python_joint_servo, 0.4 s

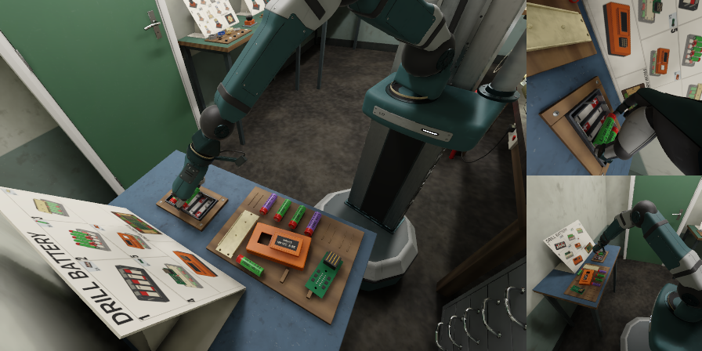R joints 21 50 84 6 -48, 700 -256 38, 3 -49 -87, 96 27 -12, 40, tips 15 8 125, 15 82 125, 6 44 63. Torso joints 636. Base. Camera 793 204 522, -42 -55 -72, -73 67 -8
arm.servo_j([0.359, 0.871, 1.467, 0.107, -0.832])
arm.gripper.move(0.040)
arm.move_thumb(0.015, 0.008, 0.125)
arm.move_index(0.015, 0.082, 0.125)
arm.move_middle(0.006, 0.044, 0.063)
torso.move(0.636)
base.move(0.000, 0.000, 0.000)

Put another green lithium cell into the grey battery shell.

arm.servo_j([0.356, 0.867, 1.550, -0.078, -0.829])
arm.gripper.move(0.025)
arm.move_thumb(0.016, 0.025, 0.123)
arm.move_index(0.016, 0.067, 0.124)
